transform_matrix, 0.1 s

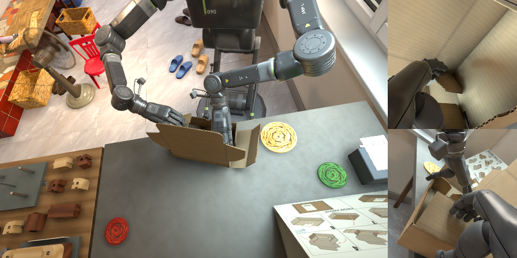R 487 -125 106, 1 34 -94, 4 94 34, 64, tips 15 7 124, 21 86 125, 4 87 125, -12 88 122, -28 89 109. L 487 80 55, 6 32 -95, -100 -1 -6, 96, tips 14 25 115, 21 -120 116, 4 -119 117, -15 -120 114, -28 -111 97. Base. Camera 832 176 802, -41 -27 -87, -26 95 -17
right matrix: -0.999 0.038 0.013 0.487 0.040 0.940 0.340 -0.125 0.000 0.340 -0.940 0.106; gripper: 0.064; thumb: 0.015 0.007 0.124; index: 0.021 0.086 0.125; middle: 0.004 0.087 0.125; ring: -0.012 0.088 0.122; little: -0.028 0.089 0.109
left matrix: 0.030 -0.998 0.058 0.487 -0.948 -0.010 0.318 0.080 -0.317 -0.065 -0.946 0.055; gripper: 0.096; thumb: 0.014 0.025 0.115; index: 0.021 -0.120 0.116; middle: 0.004 -0.119 0.117; ring: -0.015 -0.120 0.114; little: -0.028 -0.111 0.097
base: 0.000 0.000 0.000

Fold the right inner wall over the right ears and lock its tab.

right matrix: -0.999 0.038 0.013 0.488 0.040 0.951 0.307 -0.111 -0.001 0.307 -0.952 0.087; gripper: 0.063; thumb: 0.015 0.009 0.124; index: 0.021 0.084 0.125; middle: 0.004 0.085 0.125; ring: -0.012 0.085 0.122; little: -0.028 0.087 0.109
left matrix: 0.020 -0.999 0.025 0.486 -0.950 -0.011 0.311 0.081 -0.311 -0.030 -0.950 0.048; gripper: 0.095; thumb: 0.015 0.027 0.114; ring: -0.013 -0.114 0.117; little: -0.029 -0.111 0.097
